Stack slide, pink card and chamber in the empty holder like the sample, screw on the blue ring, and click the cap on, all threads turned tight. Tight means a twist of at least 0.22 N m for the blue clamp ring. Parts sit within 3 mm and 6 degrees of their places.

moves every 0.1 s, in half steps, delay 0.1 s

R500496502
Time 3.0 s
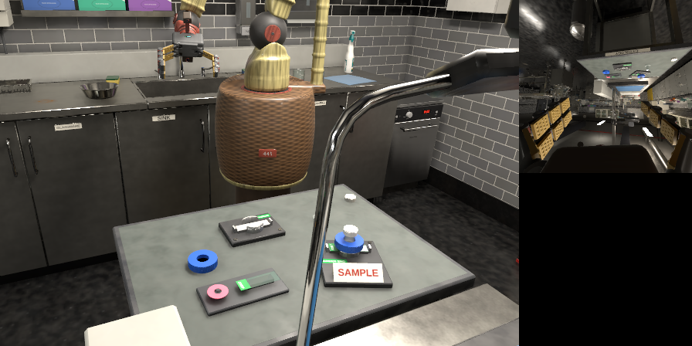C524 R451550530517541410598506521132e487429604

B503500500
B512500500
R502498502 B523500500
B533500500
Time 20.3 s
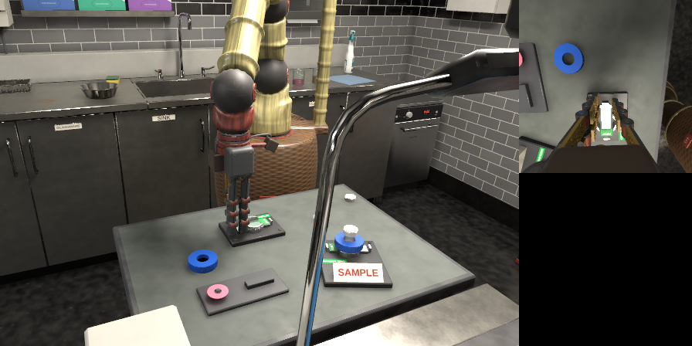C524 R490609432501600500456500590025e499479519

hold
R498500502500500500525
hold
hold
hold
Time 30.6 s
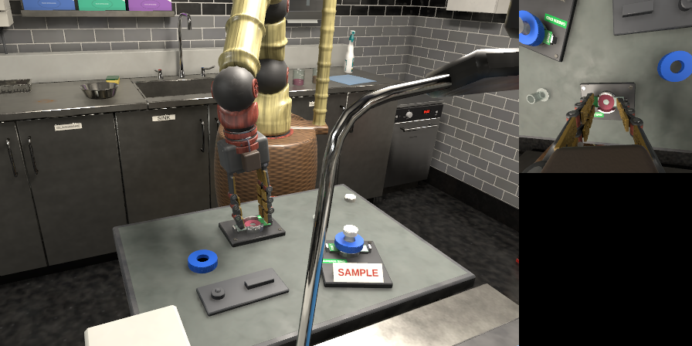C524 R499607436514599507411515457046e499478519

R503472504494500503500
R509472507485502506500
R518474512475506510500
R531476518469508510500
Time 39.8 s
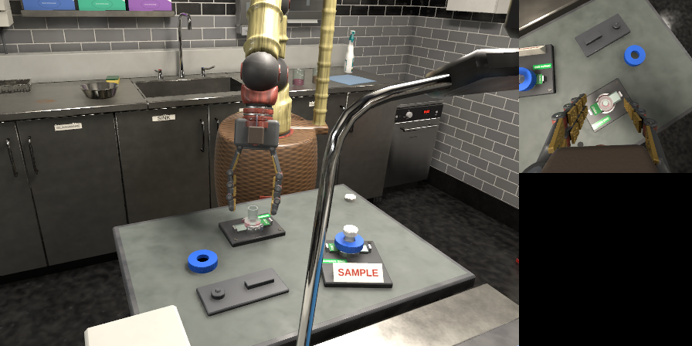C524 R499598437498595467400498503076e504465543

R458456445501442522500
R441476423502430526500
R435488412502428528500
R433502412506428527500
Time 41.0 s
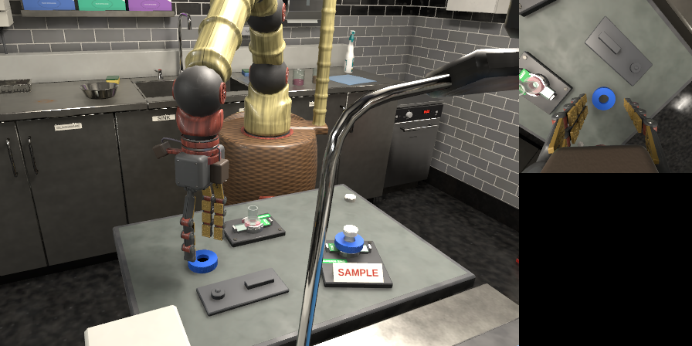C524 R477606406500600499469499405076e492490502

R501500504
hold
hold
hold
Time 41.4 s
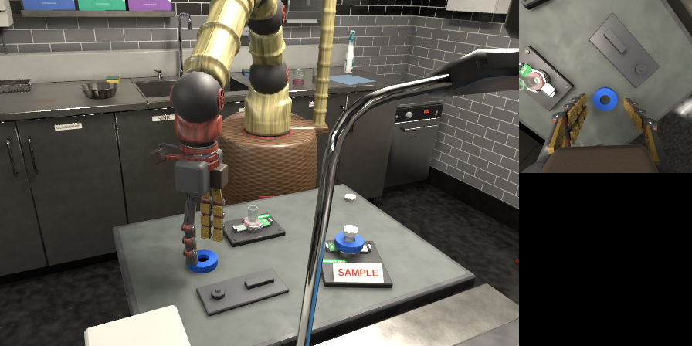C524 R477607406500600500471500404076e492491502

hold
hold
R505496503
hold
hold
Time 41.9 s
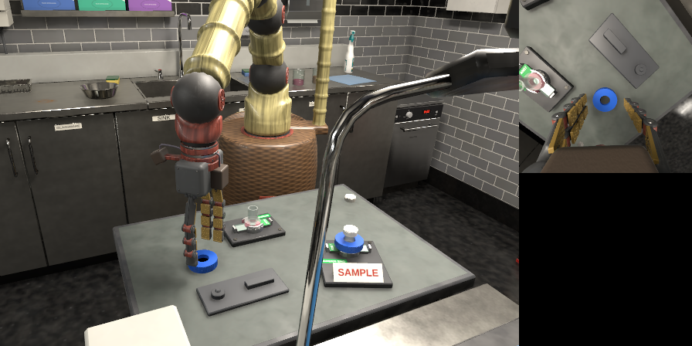C524 R477607406500600500471500404076e492491502

hold
R501508504
R499520504
R499530504
R498526502
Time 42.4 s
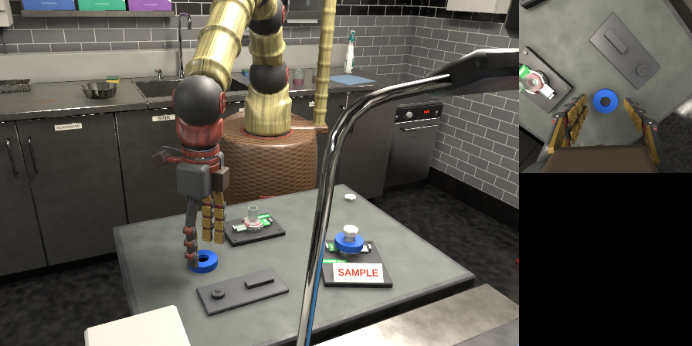C524 R477610407500600500471500404076e492493501

R501514504
R501502504
hold
hold
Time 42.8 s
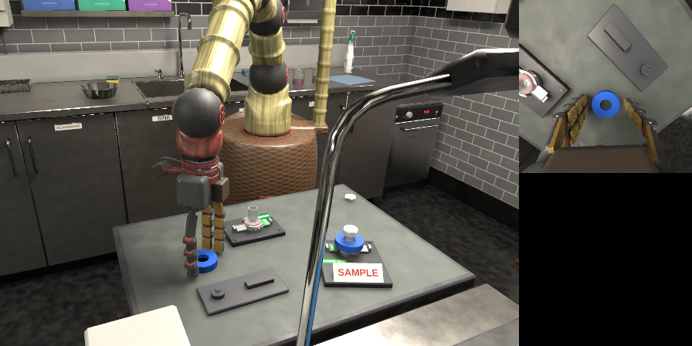C524 R477613407500600500471500404076e492493500

hold
R500498502500500500471
hold
hold
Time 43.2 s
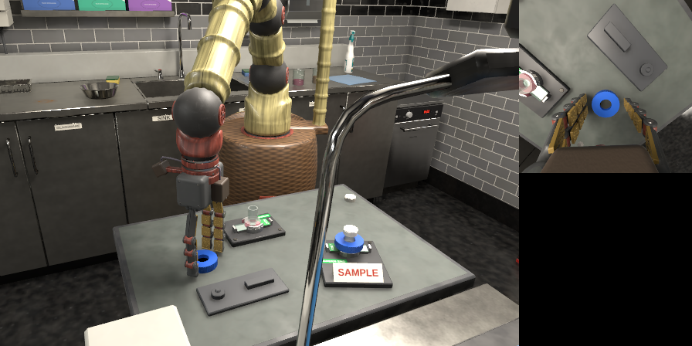C524 R477613407500600500471500404075e492493500

hold
hold
hold
hold
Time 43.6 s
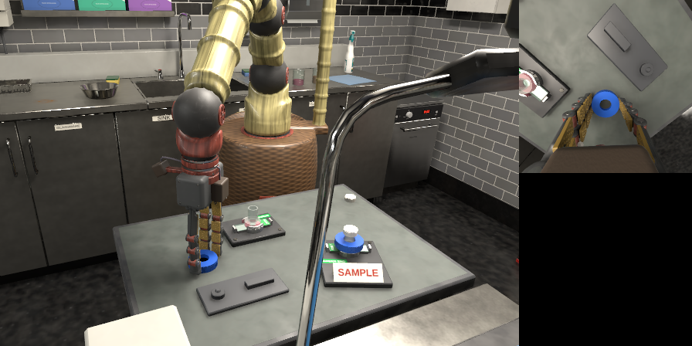C524 R477613407500600500471500404054e492493500

hold
R500490502
R500478502
R500464502496494501500
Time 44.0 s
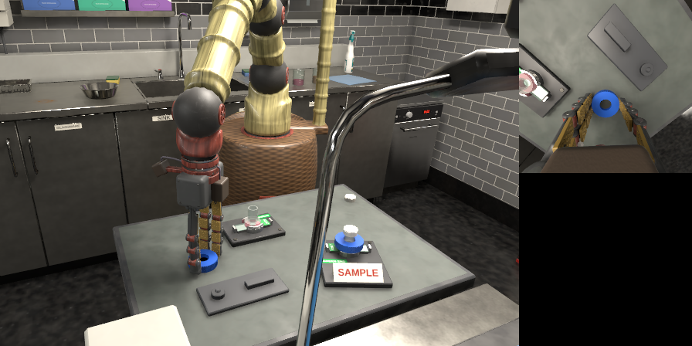C524 R477612407500600500471500404054e492493501

R503456504488482504500
R505448507479464507504
R510442513469446512500
R520438526464428517500
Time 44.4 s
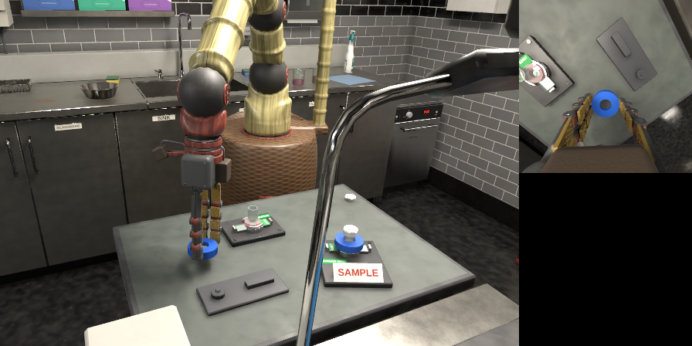C524 R477603407497599487493486401054e494483510

R534442544463418523500
R549452562475412526500
R559470577496410527500
R562486582519410524500
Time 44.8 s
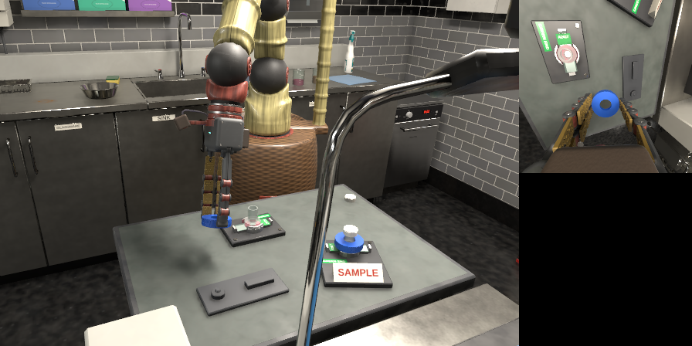C524 R486593419496594466552474419054e500470531

R560496582537412517500
R553498575544420510500
R545502564541430506500
R531506546535446503500
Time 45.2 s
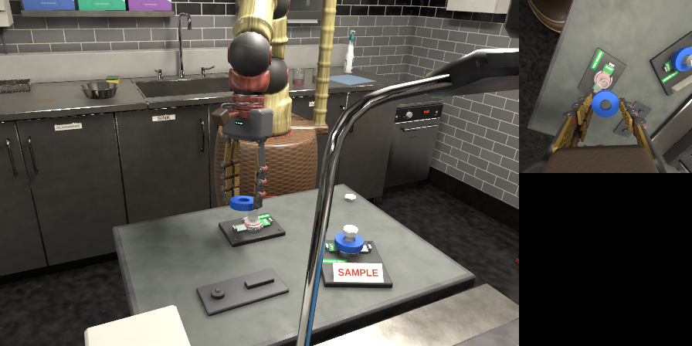C524 R497593433499599489590496457054e503468532

R516510526522466501500
R504510514514484498500
hold
R498496502
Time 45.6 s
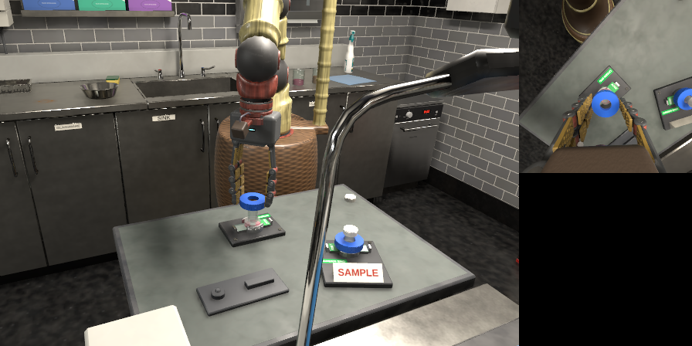C524 R499595437500600500596500472054e504470528

R498494502500500500500
R500496502
R500500500
R500510500
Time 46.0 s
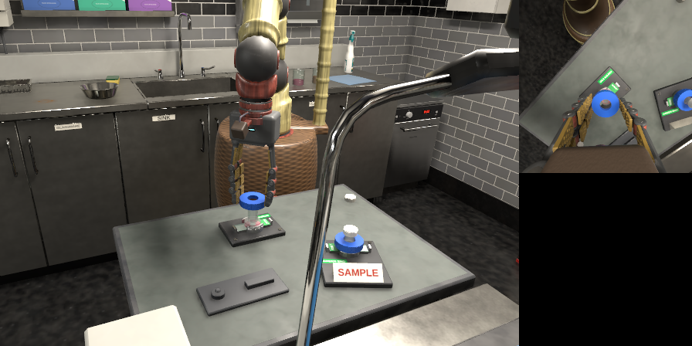C524 R500595437500600500596500472054e504470528

R500522502
R501534504
R498542502
R498538502
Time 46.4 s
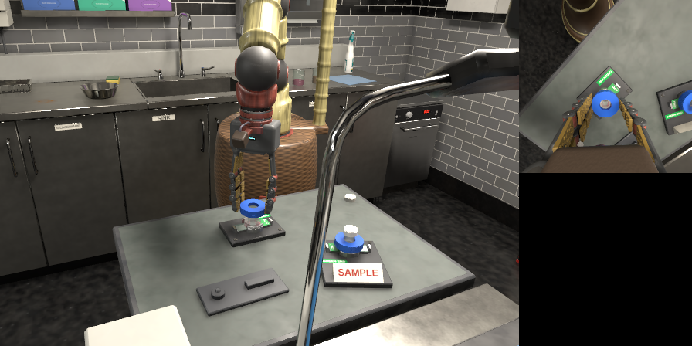C524 R500602437500600501596500472054e503472525

R498526502498506500500
R500510502498542500500
R500500502498584500500
R498496502500608500500
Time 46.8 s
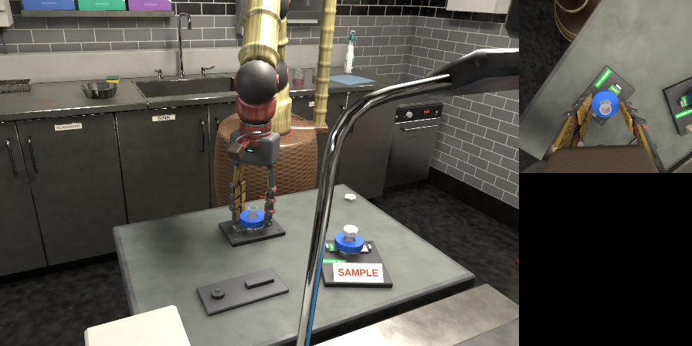C524 R500606437500600500585500447054e503474523

R498496502498612500500
R498496502498612500500
R498496502498612498500
R498496502498612498500
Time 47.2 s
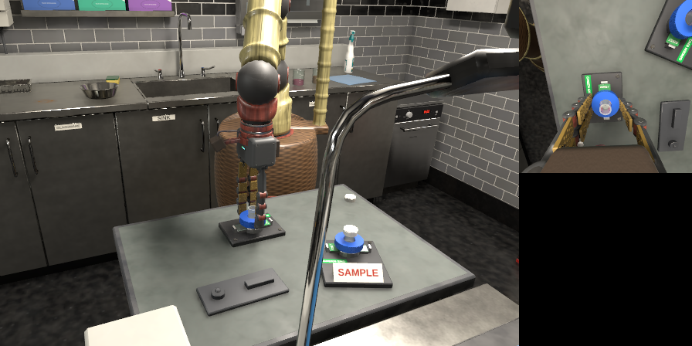C524 R500606437500600500523500403054e504474523

R498496502498612498500
R499496504498612498500
R499496504498612500500
R499496504498612500500
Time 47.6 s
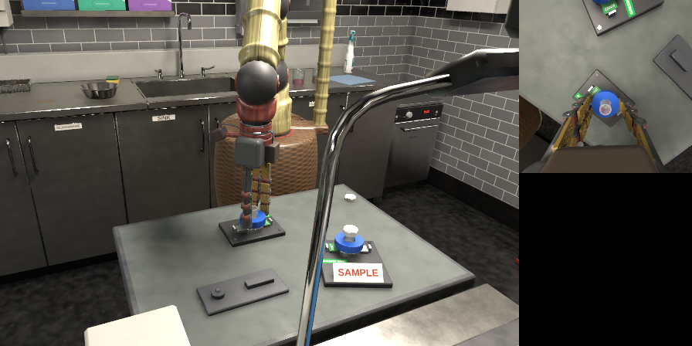C524 R500606437500600501448501414054e503474523

R499496504498614500500
R499496504498614500500
R499496504498612500500
R499496504498612502500
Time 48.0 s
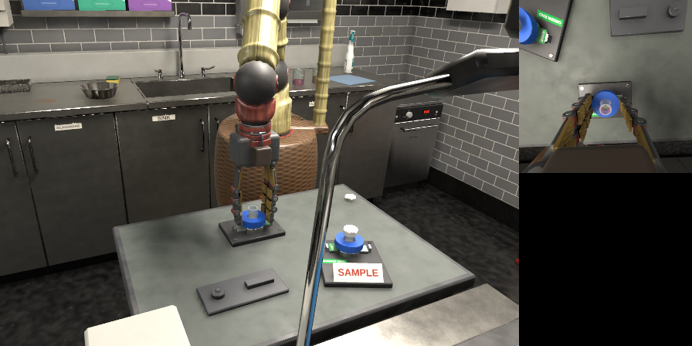C524 R500606436501600500403501476054e503474523

R499496506498612502500
R499496506498614502500
R501496506500612500500
R501496504500612500500
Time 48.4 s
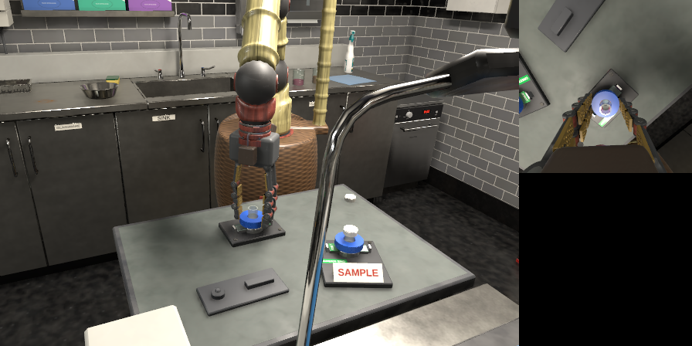C524 R499606436500600500414500551054e503473523

R501496504500612500500
R501496504500614500500
R501496504500612500500
R501496504498612498500
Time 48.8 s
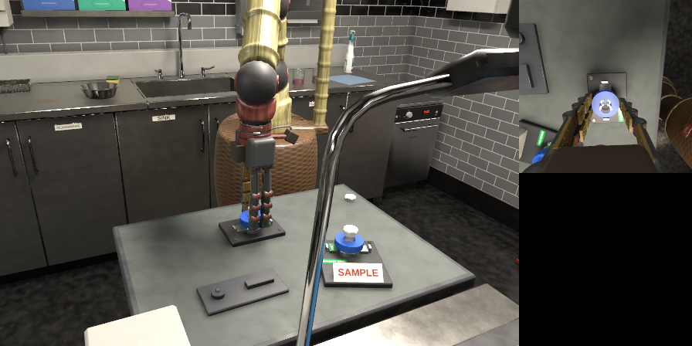C524 R499606437500600500475500597054e503473523

R501494504498612498500
R501494504498612498500
R501494504498612500500
R501494504498614500500
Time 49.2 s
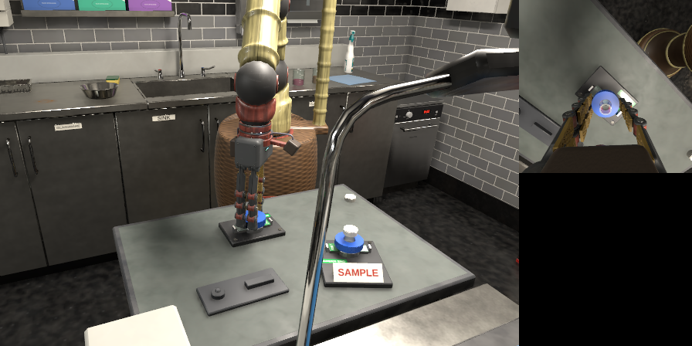C524 R499606437500600501550499587054e503473523

R501494504498614500500
R500494502498612500500
R500494502498604500500
R500494502498570500500
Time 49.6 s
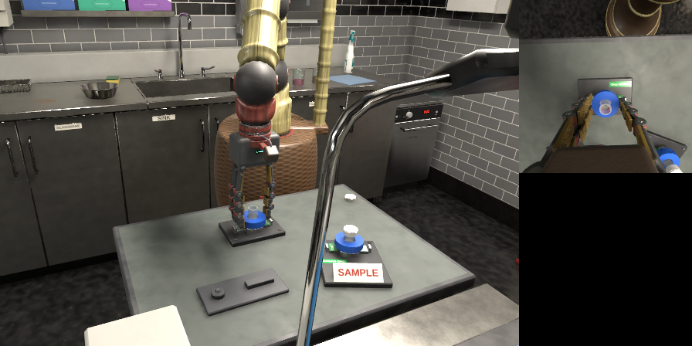C524 R499606437500600501596499528054e503473523

hold
hold
hold
R500494502498500500511
hold
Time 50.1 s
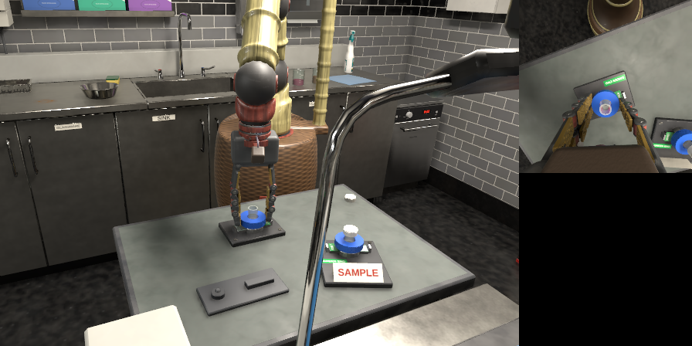C524 R499606437500600500599499515054e503473523

hold
hold
hold
hold
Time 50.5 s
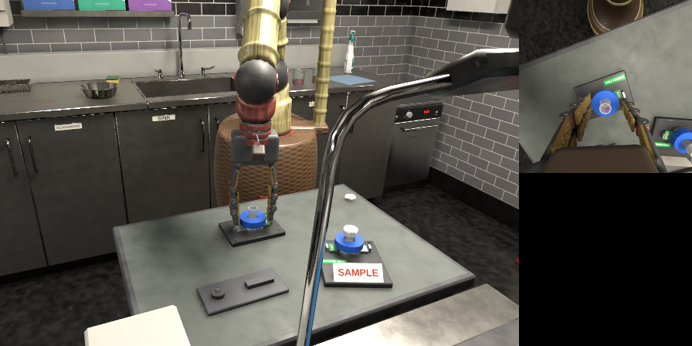C524 R500605437500600500599500515065e503473523

R498500502500476500500
R498498502500432502500
R498498502500394502500
R500496502500380500500
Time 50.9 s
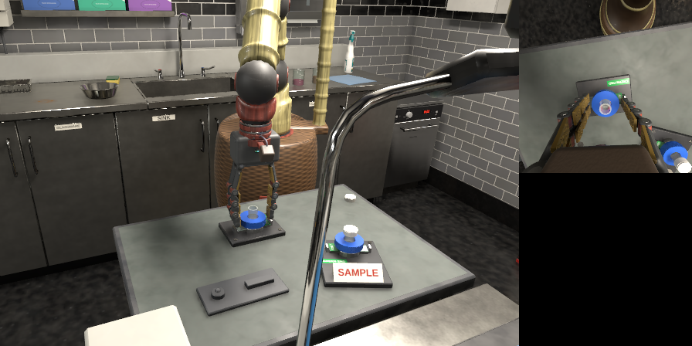C524 R500606437500600500585500552065e503473523

R498498502502378500500
R498498502502380500500
R498498502500380500500
R500496502500380500500
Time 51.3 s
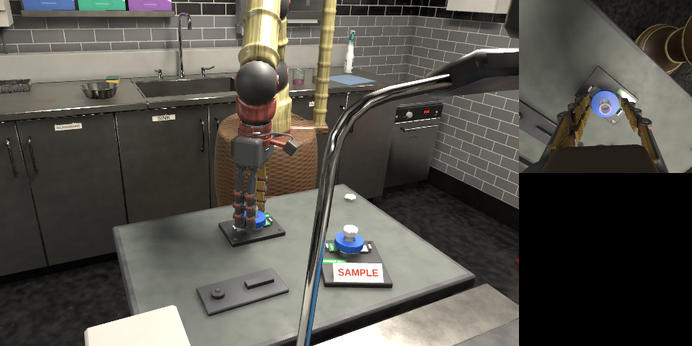C524 R500606437500600500518500598065e503473523

R499496504500378500500
R498496502500378502500
R498496502500380502500
R500496502500380500500
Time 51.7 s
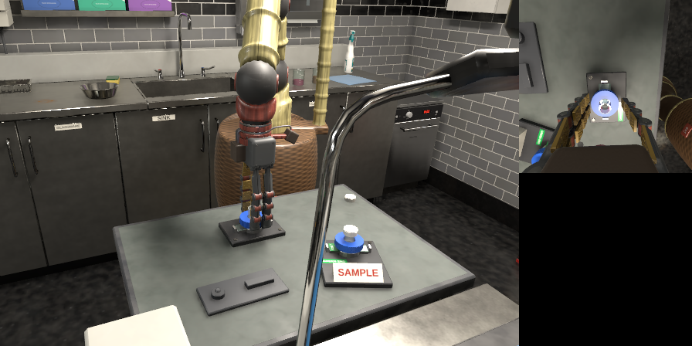C524 R500606437500600500439500579065e503473523

R500498502502380500500
R498498500502380500500
R498498500500380500500
R498496502500378500500
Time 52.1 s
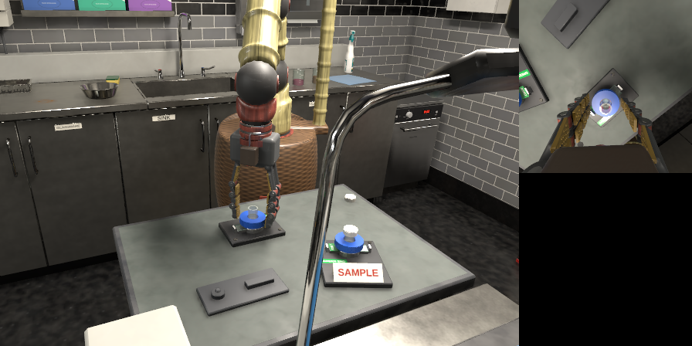C524 R500606437500600500400500508065e503473523

R499496504500378502500
R500496502500380502500
R500498502500380500500
R498498500500380500500
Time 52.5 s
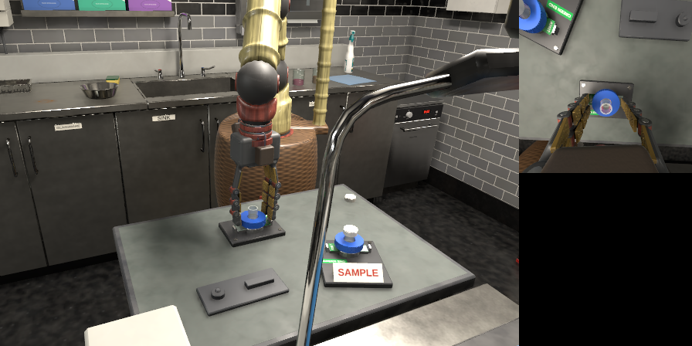C524 R500606437500600500428500431065e503473523

R498496502500378500500
R498496502500378500500
R500496502500380500500
R498498502500380502500
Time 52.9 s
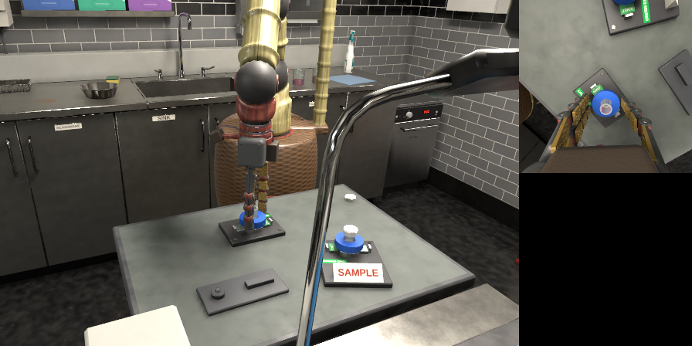C524 R500606437500600500503500400065e503473523

R500498502500380502500
R500498502500380500500
R498496502502380500500
R498496502500378500500
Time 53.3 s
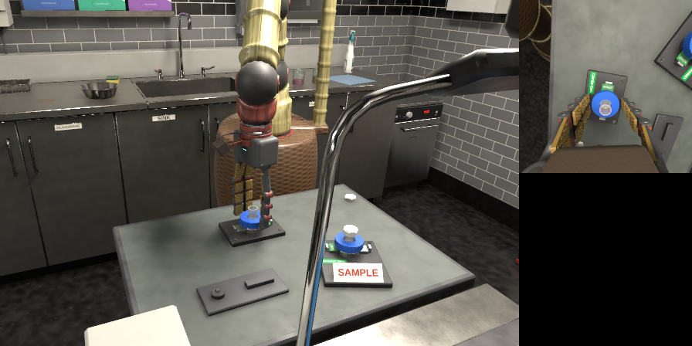C524 R500606437500600500576500435065e503473523

R498496502500404500500
R500498502500448500500
hold
hold
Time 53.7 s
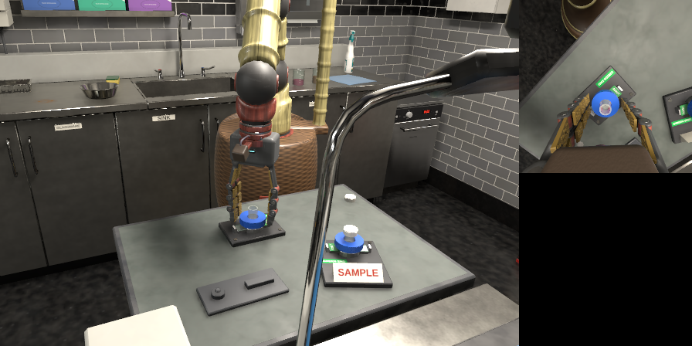C524 R500606437500600500597500475065e503473522

hold
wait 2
R496496503
hold
hold
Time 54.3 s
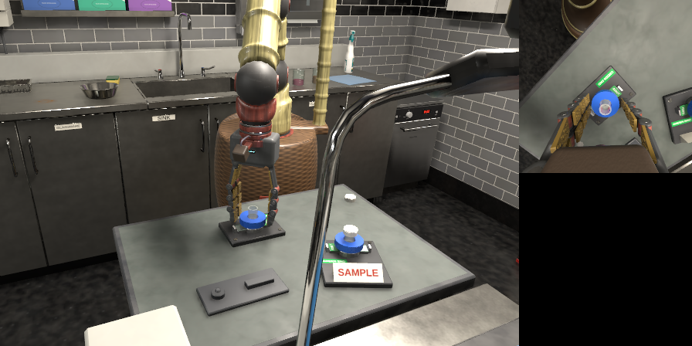C524 R499606437500600500597500474065e503473522

hold
R498498502500500500482
hold
hold
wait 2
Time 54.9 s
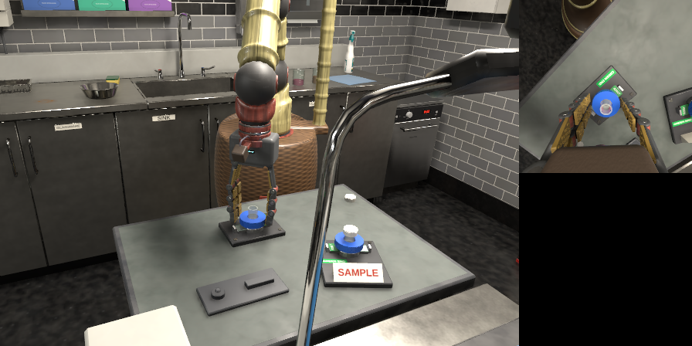C524 R499606437500600500597500474056e503473522

hold
hold
hold
R499496504500508500500
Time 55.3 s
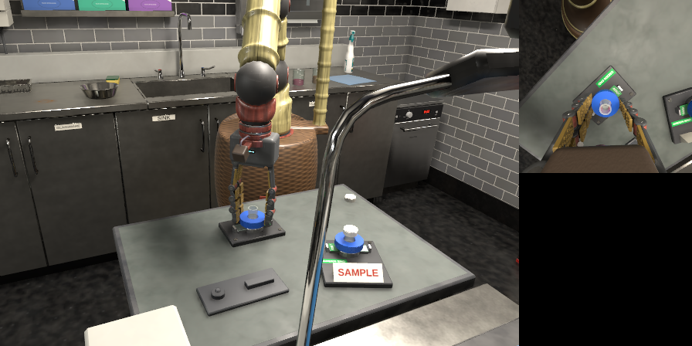C524 R500606437500600500597500474054e503473522

R499498504500544500500
R499498504500584500500
R499496504500608500500
R499496504498612500500
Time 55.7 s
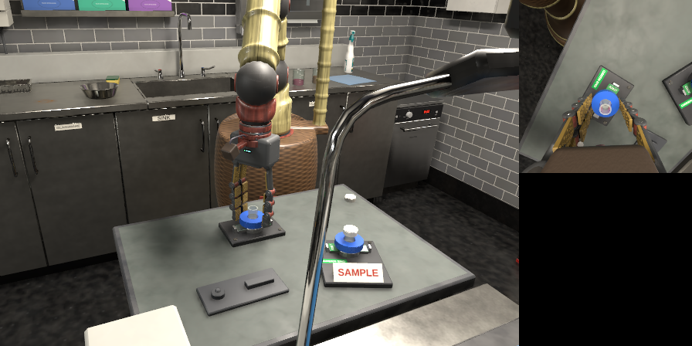C524 R500606437500600500574500433054e503473522

R499496504498614500500
R497496505498614500500
R497496505498614498500
R497496505498614498500
